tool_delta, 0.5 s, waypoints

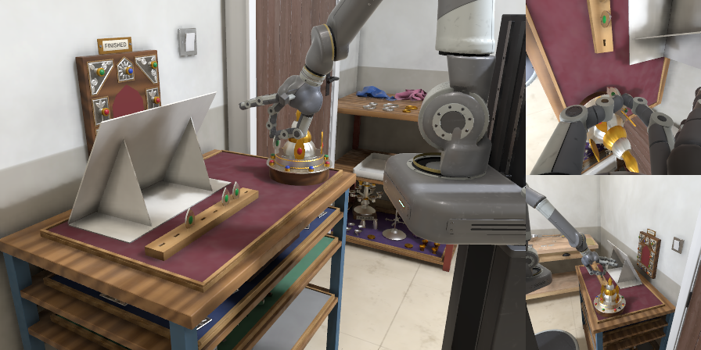R 49 311 1184, -38 88 29, -70 -48 53, 0, tips 0 4 168, 30 126 155, 0 22 180, -30 127 155. Base. Camera 486, 0 34 94, 100 0 0

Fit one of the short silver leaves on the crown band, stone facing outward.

R390490445499490517500t500505498i500499500m500484494r500500500 B500500500
